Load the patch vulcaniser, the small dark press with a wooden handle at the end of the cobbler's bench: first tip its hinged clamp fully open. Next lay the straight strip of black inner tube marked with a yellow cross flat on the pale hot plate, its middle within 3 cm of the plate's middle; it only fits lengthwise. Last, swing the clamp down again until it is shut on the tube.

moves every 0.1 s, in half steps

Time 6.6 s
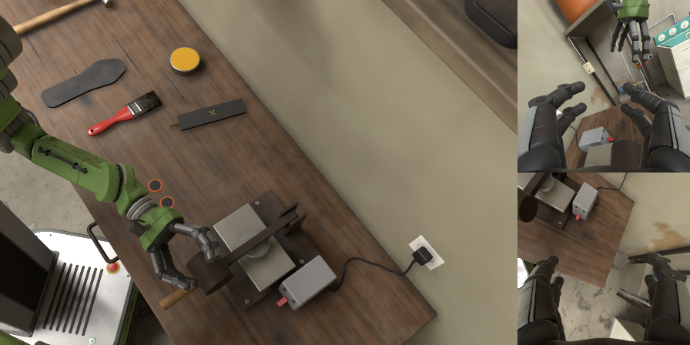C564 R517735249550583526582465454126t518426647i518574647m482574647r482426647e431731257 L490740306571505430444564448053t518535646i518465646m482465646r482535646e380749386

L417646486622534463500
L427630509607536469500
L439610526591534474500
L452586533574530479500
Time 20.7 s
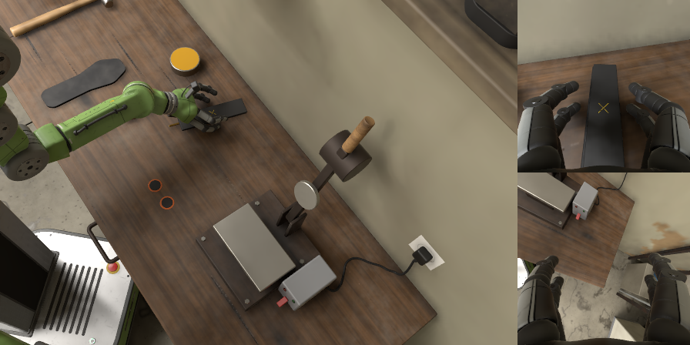C564 R517735249550583526582465454126t518426647i518574647m482574647r482426647e431731257 L495803439576558531537500407068t518542647i518457647m482457647r482543647e390750370

Lt500488500i500512500r500488500
Lt500494500i500511500m500511500r500488500
Lt500492499i500512498m500512498r500488498
Lt500482495i500525493m500526493r500474493
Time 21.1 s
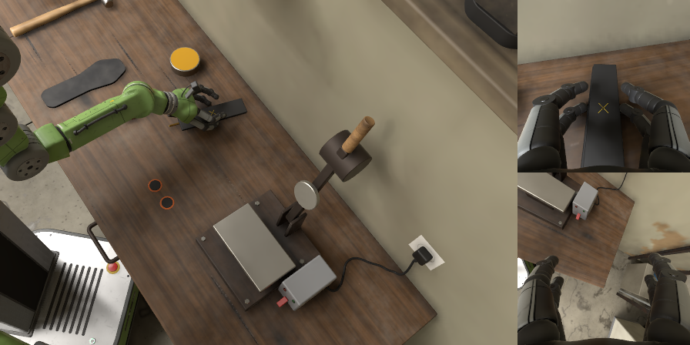C564 R517735249550583526582465454126t518426647i518574647m482574647r482426647e431731257 L495803439576558531537500407046t518532647i518469647m482466647r482534647e390750370

Lt500474491i500535486m500538486r500462486
Lt500483494i500523491m500532489r500468489
Lt500513504i500483505m500503500r500497500
Lt500519507m500502501r500498501
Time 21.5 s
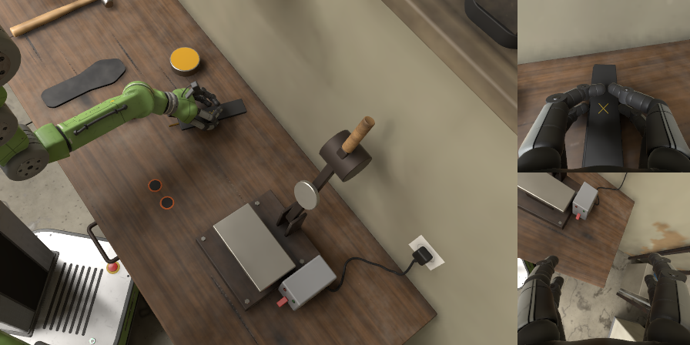C564 R517735249550583526582465454126t518426647i518574647m482574647r482426647e431731257 L495803439576558531537500407015t518519644i518487642m482468646r482532646e390750370

Li500476508m500503501r500497501
hold
L500500500m500506500r500494500
L501488496
